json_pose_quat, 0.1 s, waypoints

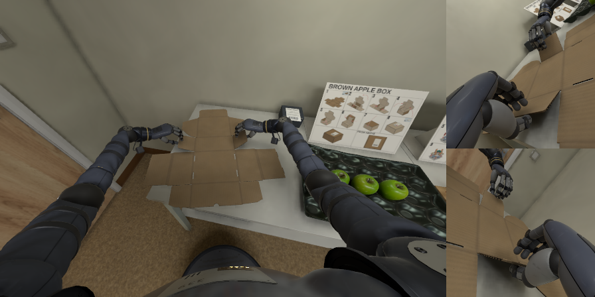R 667 -161 45, 20 46 -86, 34 79 50, 16, tips 15 31 124, 21 62 125, 4 62 125, -12 62 122, -28 65 109. L 674 159 46, 18 -47 -87, -31 81 -50, 15, tips 15 -32 124, 21 -62 125, 4 -62 125, -12 -63 122, -28 -65 109. Camera 128 -9 608, 64 -7 -77, -12 -99 0
{"right": {"position": [0.667, -0.161, 0.045], "rotation": [0.052, 0.194, 0.946, 0.256], "gripper": 0.016, "thumb": [0.015, 0.031, 0.124], "index": [0.021, 0.062, 0.125], "middle": [0.004, 0.062, 0.125], "ring": [-0.012, 0.062, 0.122], "little": [-0.028, 0.065, 0.109]}, "left": {"position": [0.674, 0.159, 0.046], "rotation": [0.046, -0.175, 0.950, -0.254], "gripper": 0.015, "thumb": [0.015, -0.032, 0.124], "index": [0.021, -0.062, 0.125], "middle": [0.004, -0.062, 0.125], "ring": [-0.012, -0.063, 0.122], "little": [-0.028, -0.065, 0.109]}}

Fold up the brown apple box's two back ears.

{"right": {"position": [0.667, -0.112, 0.073], "rotation": [0.038, 0.197, 0.961, 0.189], "gripper": 0.015, "thumb": [0.015, 0.032, 0.124], "middle": [0.004, 0.062, 0.124]}, "left": {"position": [0.673, 0.110, 0.074], "rotation": [0.035, -0.178, 0.964, -0.193], "thumb": [0.016, -0.032, 0.124], "index": [0.021, -0.063, 0.126], "middle": [0.004, -0.063, 0.126], "ring": [-0.012, -0.062, 0.122], "little": [-0.027, -0.065, 0.109]}}
